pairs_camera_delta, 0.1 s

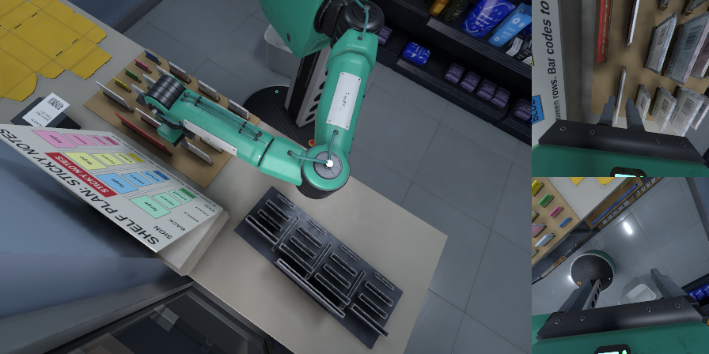R -377 -811 724, -7 32 94, -51 -83 24, 110. L -231 -110 745, -7 31 95, 57 -77 30, 21. Base. Camera 795, 8 -32 -94

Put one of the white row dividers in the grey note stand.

R: position x=+0 y=+0 z=+0 | L: position x=+2 y=+3 z=+6 rotation rx=+0.0 ry=-0.1 rz=-0.5
